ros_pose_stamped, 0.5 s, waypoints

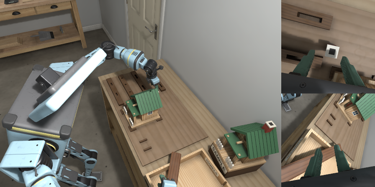R 559 -287 1070, -8 73 -68, 21 68 71, 28. L 575 411 945, 19 10 -98, 43 -90 -1, 59. Base. Camera 469 -571 1923, 0 68 -73, 100 -1 0
right_pose: {position: {x: 0.5586, y: -0.2870, z: 1.0697}, orientation: {x: -0.080, y: -0.912, z: -0.394, w: 0.080}}
right_gripper: {position: 0.0276}
left_pose: {position: {x: 0.5755, y: 0.4114, z: 0.9447}, orientation: {x: -0.971, y: -0.216, z: -0.103, w: 0.030}}
left_gripper: {position: 0.0589}
base: {forward: 0.0000, left: 0.0000, turn_left: 0.000}

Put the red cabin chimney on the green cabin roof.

right_pose: {position: {x: 0.5588, y: -0.2873, z: 1.0697}, orientation: {x: -0.080, y: -0.912, z: -0.394, w: 0.080}}
left_pose: {position: {x: 0.5844, y: 0.4052, z: 0.9151}, orientation: {x: -0.971, y: -0.216, z: -0.103, w: 0.030}}
left_gripper: {position: 0.0558}
